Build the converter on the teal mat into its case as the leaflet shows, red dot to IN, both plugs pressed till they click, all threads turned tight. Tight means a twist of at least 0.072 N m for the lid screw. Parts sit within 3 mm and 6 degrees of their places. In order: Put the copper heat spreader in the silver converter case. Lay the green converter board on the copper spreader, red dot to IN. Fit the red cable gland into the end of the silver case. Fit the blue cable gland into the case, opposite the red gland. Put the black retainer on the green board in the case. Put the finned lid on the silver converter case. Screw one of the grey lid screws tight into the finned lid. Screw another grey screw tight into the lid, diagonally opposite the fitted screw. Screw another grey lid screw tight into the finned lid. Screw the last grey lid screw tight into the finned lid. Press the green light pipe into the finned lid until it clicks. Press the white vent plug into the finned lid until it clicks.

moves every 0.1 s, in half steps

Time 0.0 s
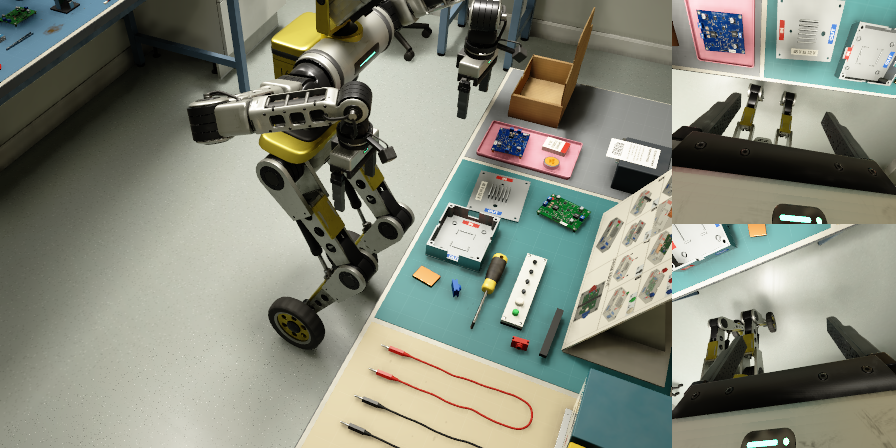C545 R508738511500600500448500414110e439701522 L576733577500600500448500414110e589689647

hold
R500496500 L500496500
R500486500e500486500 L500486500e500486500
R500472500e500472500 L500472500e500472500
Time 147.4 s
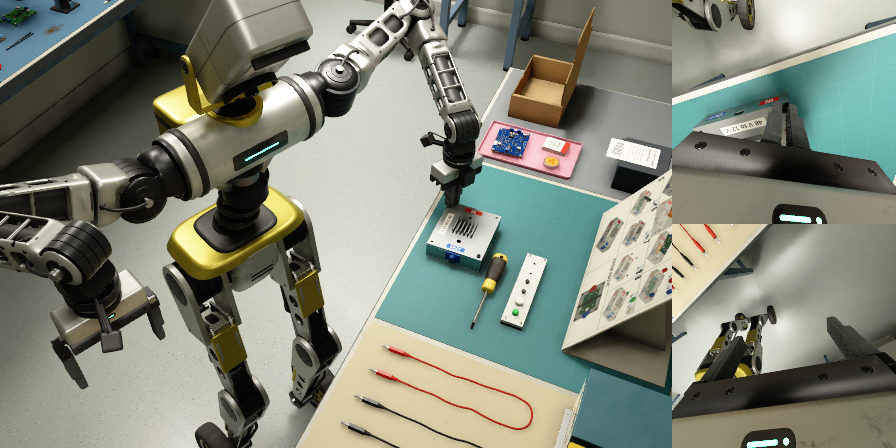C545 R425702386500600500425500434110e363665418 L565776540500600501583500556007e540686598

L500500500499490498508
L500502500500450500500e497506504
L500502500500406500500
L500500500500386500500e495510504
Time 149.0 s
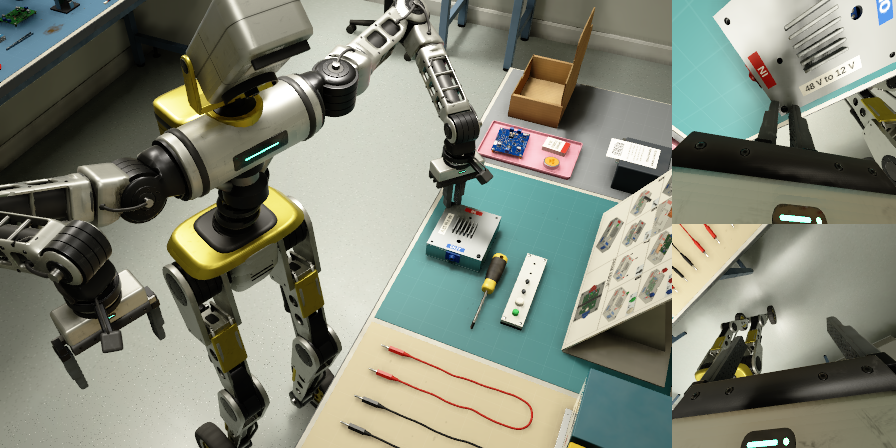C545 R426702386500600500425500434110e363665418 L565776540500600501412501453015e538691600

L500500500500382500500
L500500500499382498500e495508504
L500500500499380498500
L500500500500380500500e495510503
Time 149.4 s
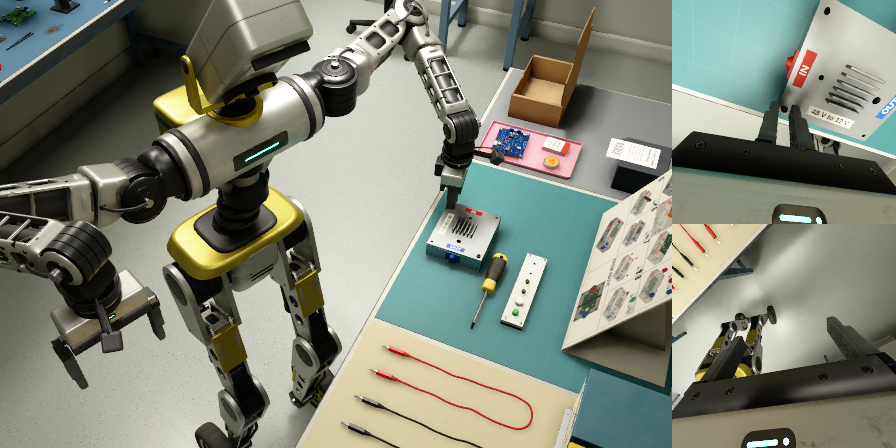C545 R425702386500600500425500434110e363665418 L565776540501600501480501402015e537693600

L500500500500380500500
L500500500500380500500
Re499500498 L502500499499382498500e495510503
L500500500499382498500
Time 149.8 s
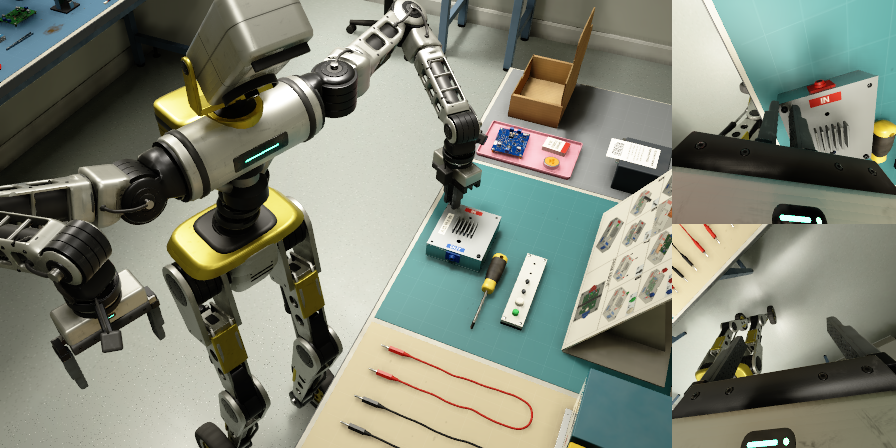C545 R425702386500600500425500434110e363665418 L565776540500600501564501423015e537695601

L500500500499380498500
L500500500500380500500e495512503
L500500500500390500500
L500500500500430500500
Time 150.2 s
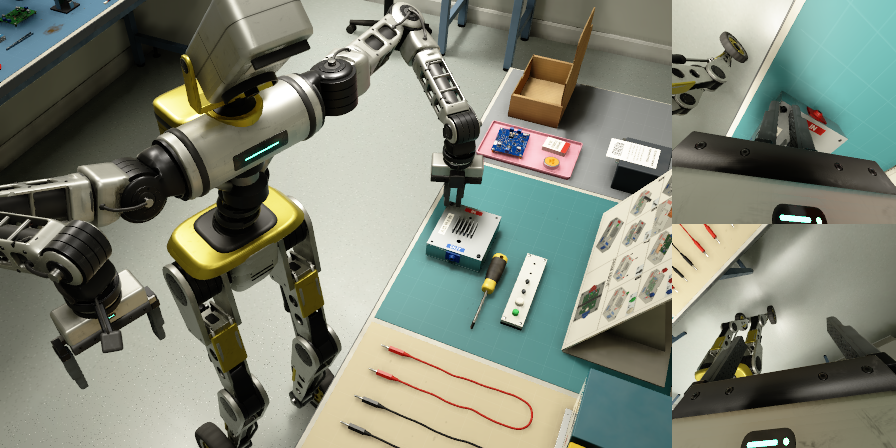C545 R426702386500600500425500434110e363665417 L565776540500600501599500489015e536697601

L500502500500474500500
L500500500
hold
L500500500500500500485
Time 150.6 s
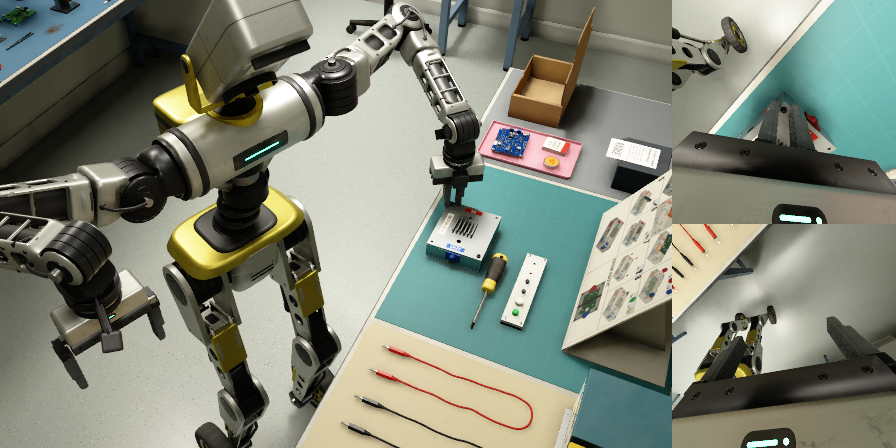C545 R426702386500600500425500434110e363665417 L565776540500600501599500510015e536697601

L500500500500502500500
L500500500500510500500
L500500500500552500500
L500500500500594500500e502494499
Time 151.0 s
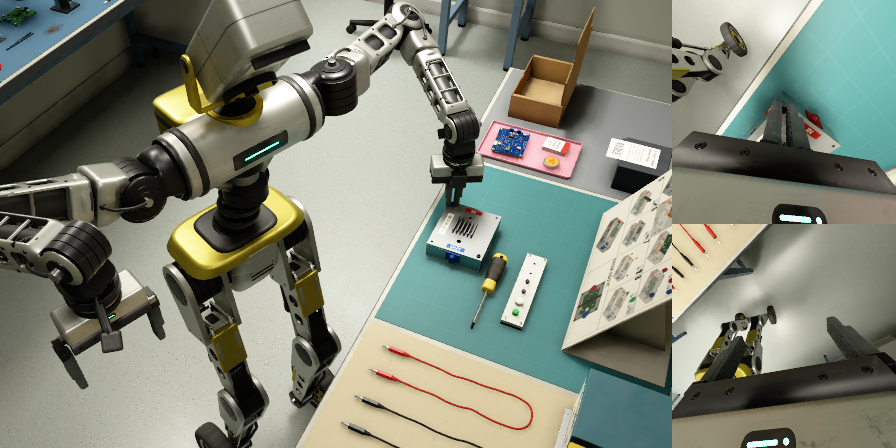C545 R425702386500600500425500434110e363665417 L565776540500600501600500494008e536696601

L500500500500614500500
L500500500501618502500e503492501
L500500500501620502500
L500500500501620502500e504494498
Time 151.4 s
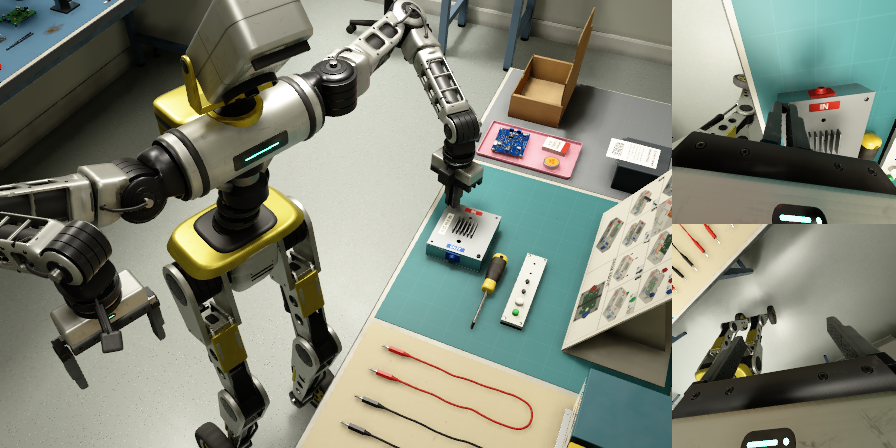C545 R426702386500600500425500434110e363665417 L565776540500600500560500420008e537694601

L498500501501620502500
L498500501501620502500
L498500501501620502500e504492498
L498500501500620500500
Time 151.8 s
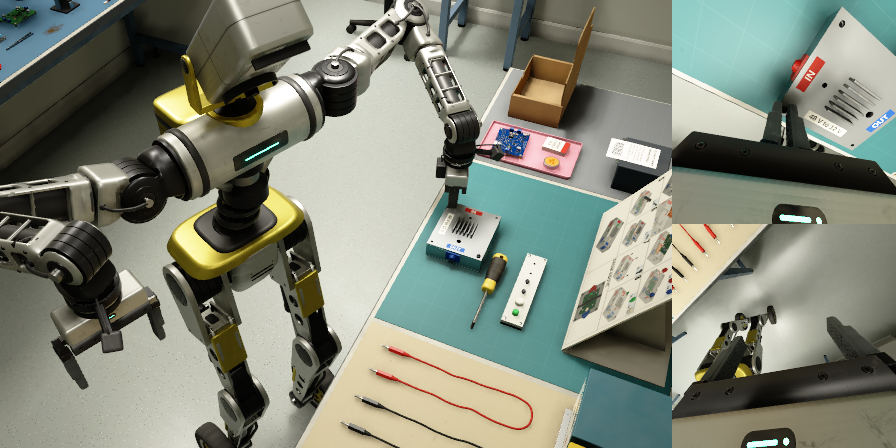C545 R426702386500600500425500434110e363665417 L565776540500600500475500403008e537693600

L498500501500618500500e502496499
L498500501503618501500
L499500503503620501500e504496498
L499500503500620500500
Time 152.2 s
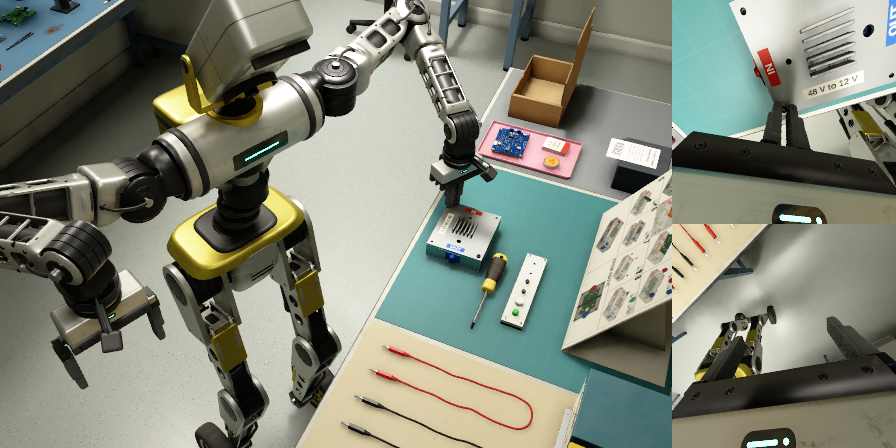C545 R425702386500600500425500434110e363665417 L565776540500600501414501448008e538691600

L500500500500620500500
L500500500502620499500e504496498
L500500500501620502500
L500500500501620502500
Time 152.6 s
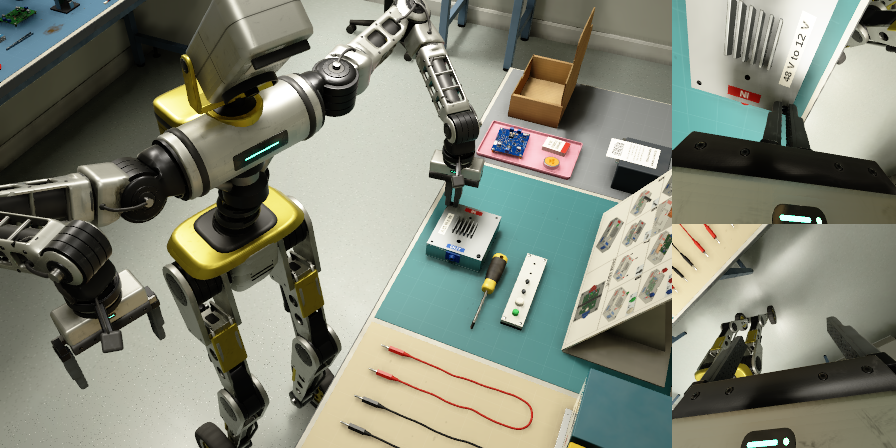C545 R426702386500600500425500434110e363665417 L565776540500600501406500534008e538690600

L500500500500620500500e502492499
L500500500500620500500
L500500500500620500500e503498496
L498500501500620500500
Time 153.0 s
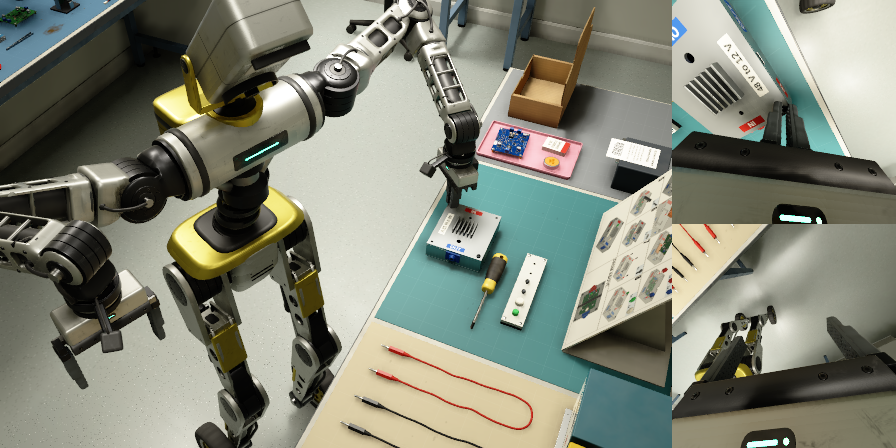C545 R426702386500600500425500434110e363665417 L565776540500600501478500597008e539688599

L498500501500620500500
L500500500501620502500e504496498
L500500500503620501500
L500500500500612500500
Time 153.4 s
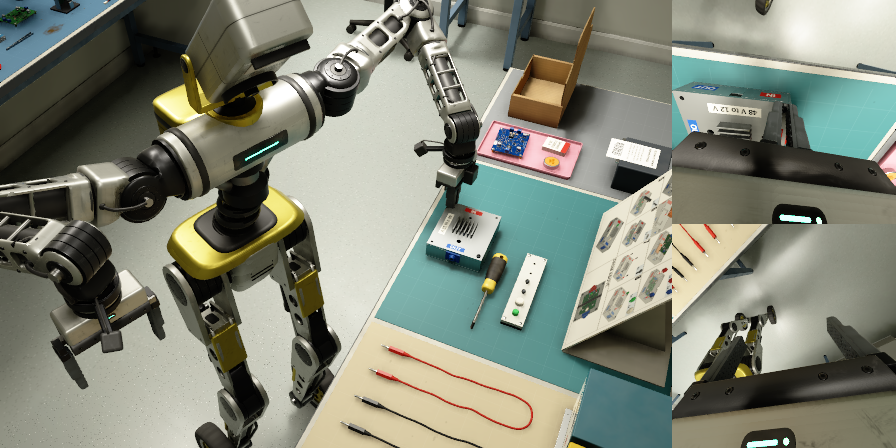C545 R426702386500600500425500434110e363665417 L565776540500600501562499579008e540687598

L500500500500572500500
hold
L502500499500504500500
hold
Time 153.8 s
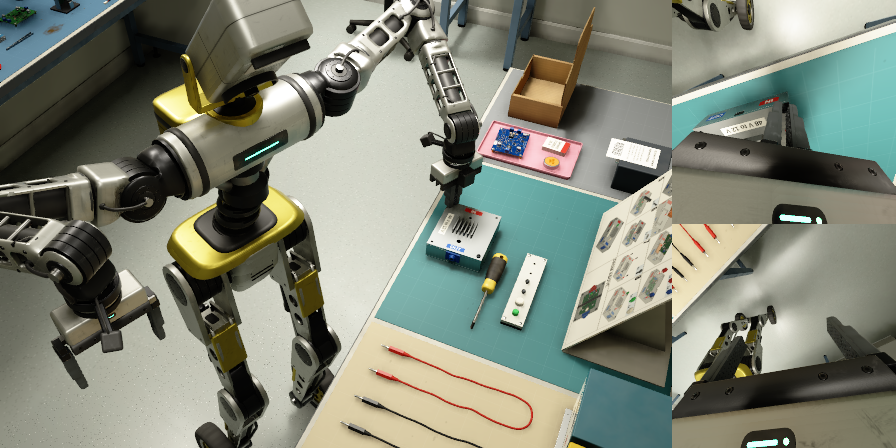C545 R425702386500600500425500434110e363665417 L565776540500600501583499555007e540686598

L500500500500500500510
L500500500500498500508
L500500500500490500500e495506504
L500500500499452498500e494508505
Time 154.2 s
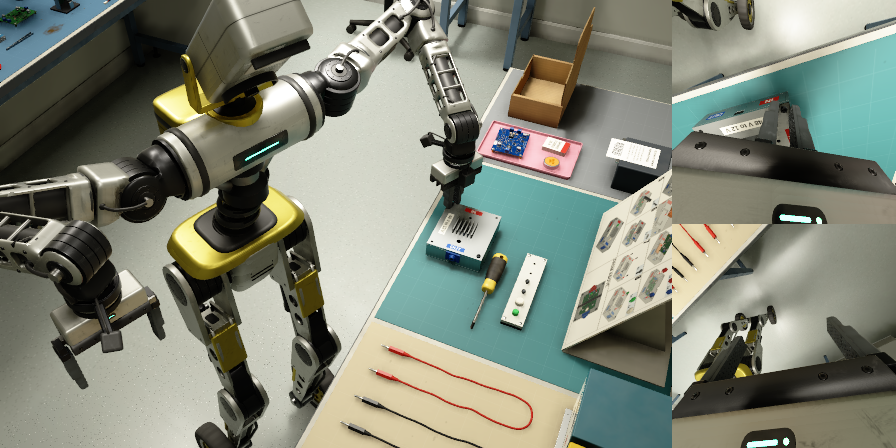C545 R426702386500600500425500434110e363665417 L565776540500600501582499558015e540687598

L500500500499410498500
L500500500500390500500
L500502500500386500500e500508500
L500500500500384500500
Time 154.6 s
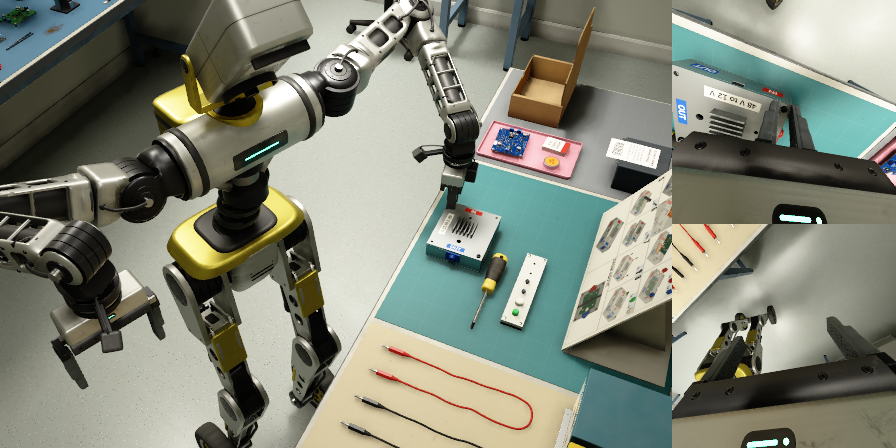C545 R426702386500600500425500434110e363665417 L565776540500600501521499598015e540688599

L500500500499384498500
L500500500499386498500e495506504
L500500500500386500500
L500500500500386500500
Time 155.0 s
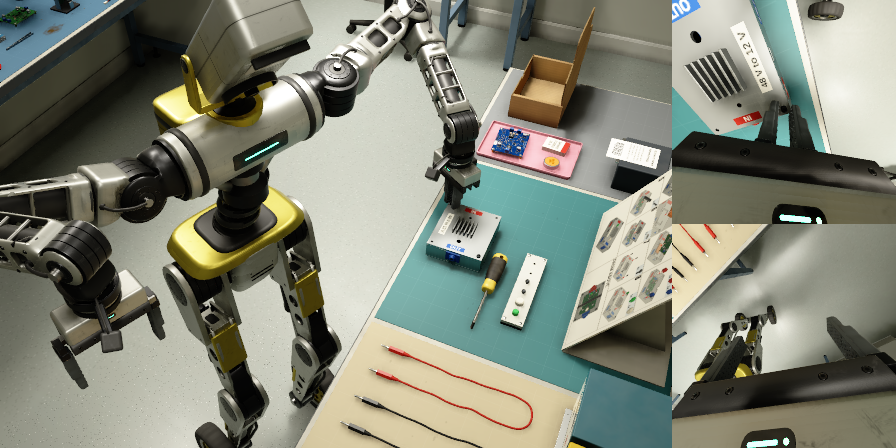C545 R425702386500600500425500434110e363665417 L565776540500600501440500580015e539689599

L500500500500386500500e497506504
L500500500499386498500
L500500500499386498500
L500500500500386500500e497510504
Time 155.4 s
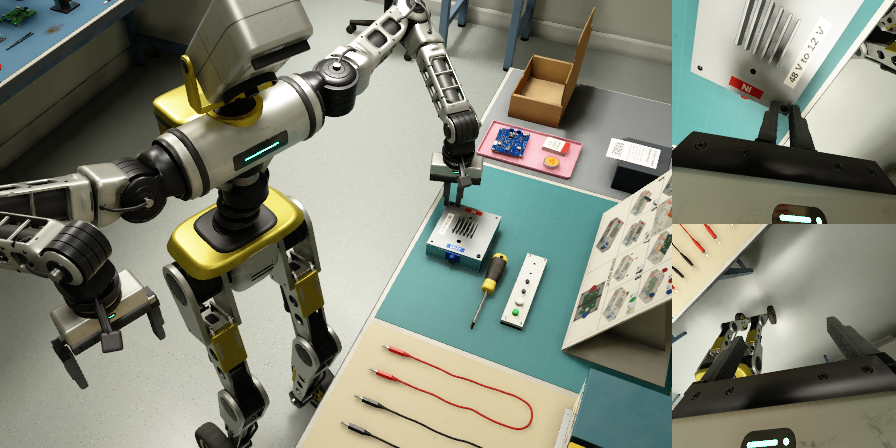C545 R425702386500600500425500434110e363665417 L565776540501600501400501507015e538690600

L500500500498394501500
L500500500500432500500
L498500501500474500500
hold
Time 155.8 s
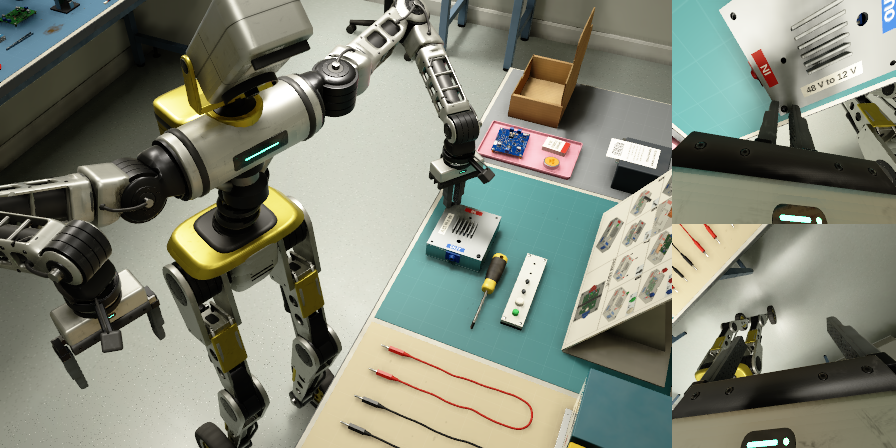C545 R425702386500600500425500434110e363665417 L565776540500600501410501457015e538691600

L500500500
L500500500500502500485
hold
L500500500500510500500
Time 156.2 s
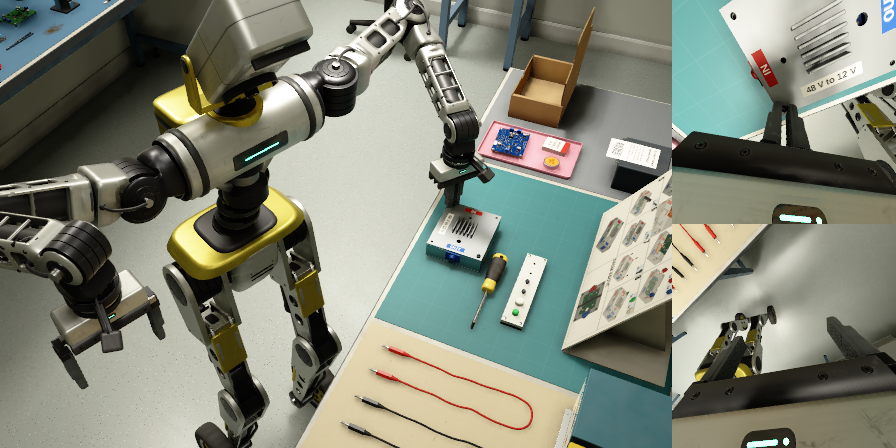C545 R426702386500600500425500434110e363665417 L565776540500600500410500457007e538691600

L500500500500548500500
L500500500500590500500e503500496
L500500500500610500500
L500500500500614500500
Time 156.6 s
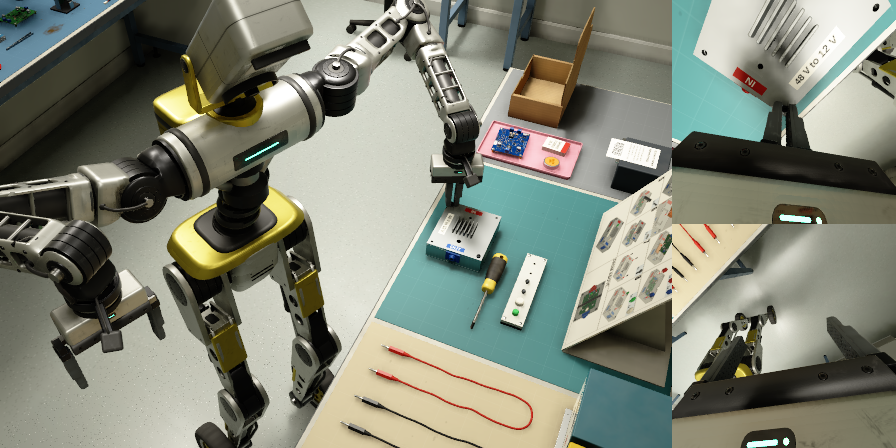C545 R426702386500600500425500434110e363665417 L565776540500600500401500511007e538690600

L500500500500614500500e505494496
L500500500503614501500
L500500500503614501500e504500498
L500500500500614500500
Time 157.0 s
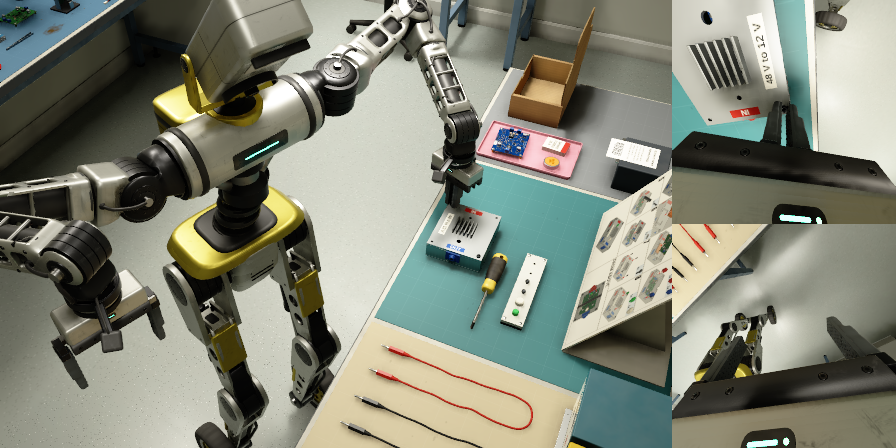C545 R426702386500600500425500434110e363665417 L565776540500600501442499582008e539689599

L498500501498614501500
L498500501500614500500
L498500501503614501500e504498498
L500500500503614501500
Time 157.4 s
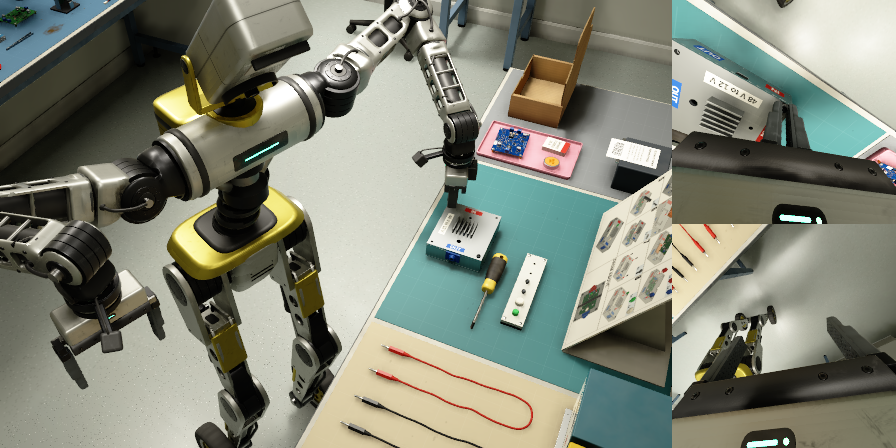C545 R425702386500600500425500434110e363665417 L564776540500600501523499597007e539688599

L503500501500614500500
L500500500498606501500
L500500500500566500500
L500500500500524500500
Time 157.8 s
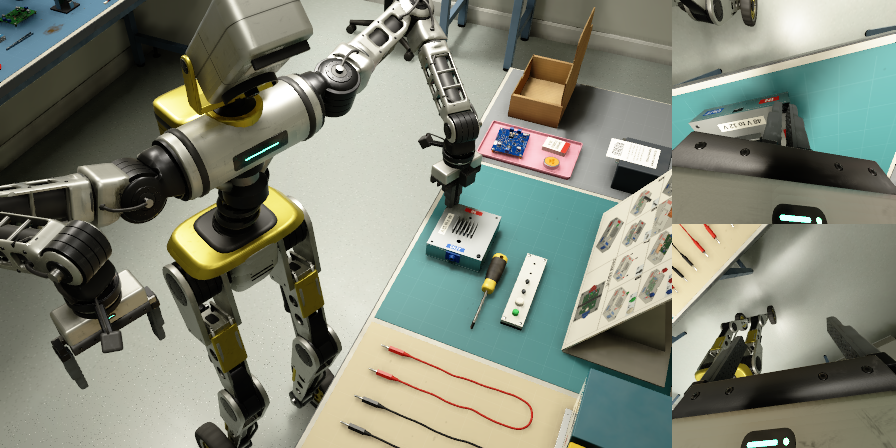C545 R425702386500600500425500434110e363665417 L565776540500600500580500560007e540686598

hold
L500500500500500500500
L500500500500500500510
L500500500500500500508
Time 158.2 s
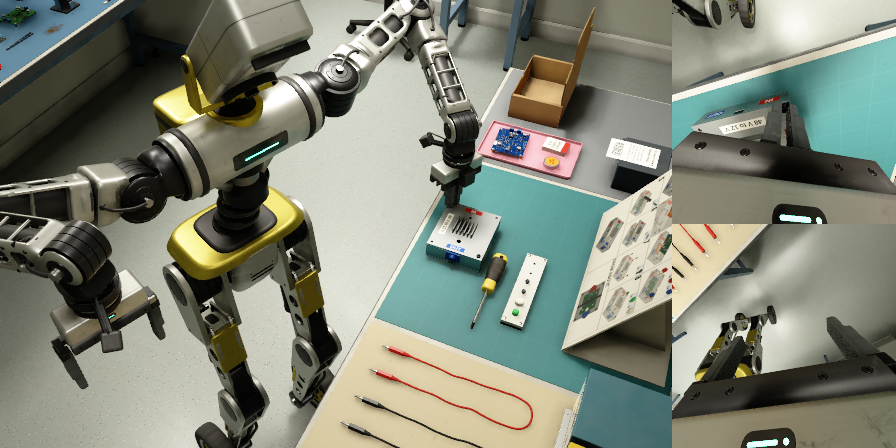C545 R425702386500600500425500434110e363665417 L565776540500600500581500558017e540686598

hold
hold
hold
hold
L500492500e494504505
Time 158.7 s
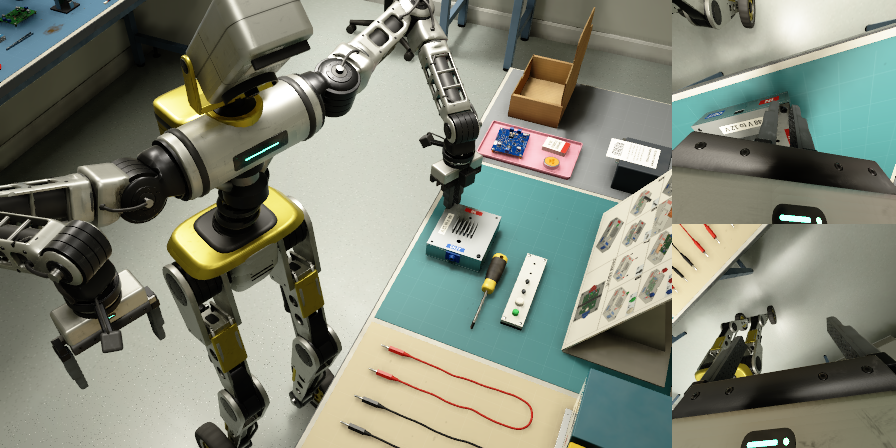C545 R425702386500600500425500434110e363665417 L565776540500600500581500558015e540686598

L503484496500498500500e494504505
L510476484500486500500e506508495
L521474465500470500500e523516484
L536478445500440500500
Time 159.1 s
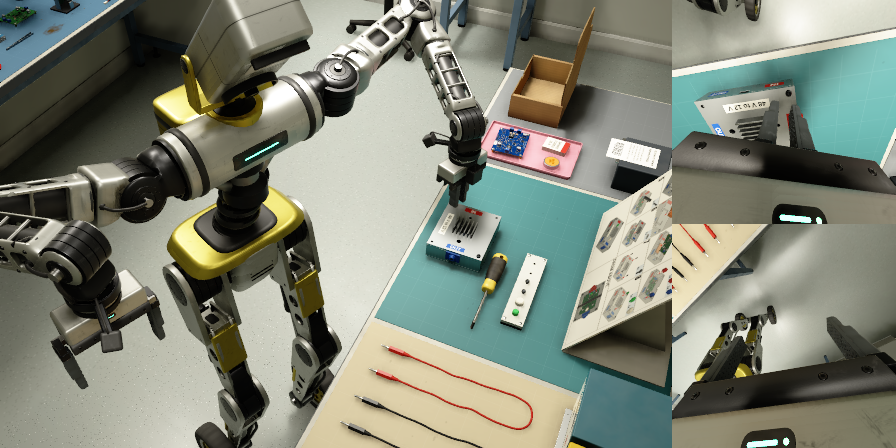C545 R425702386500600500425500434110e363665417 L568771535500600500571500571015e541688598

L545484432500414500500
L550490425500404500500
L549494423500400500500
L548496421500400500500
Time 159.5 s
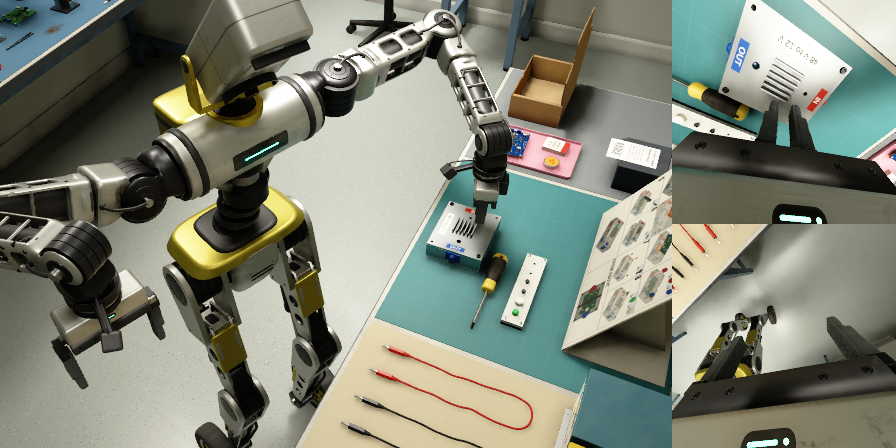C545 R426702386500600500425500434110e363665417 L578768518500600501506500600015e555693586

L549500423499400498500
L549502423499400498500
L549506423500400500500
L549508423500400500500e539510421
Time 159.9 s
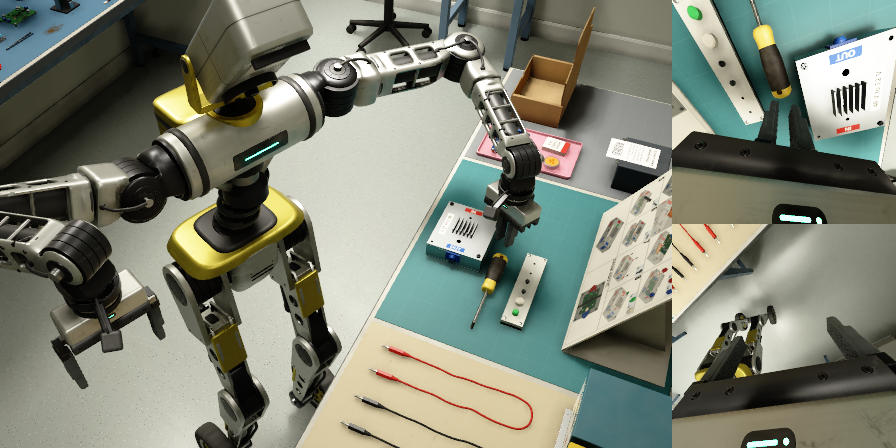C545 R425702386500600500425500434110e363665417 L589769501499600500437499578015e565697570

L548512425499400498500
L546516429499406498500
L537522440500416500500
L526524461500440500500
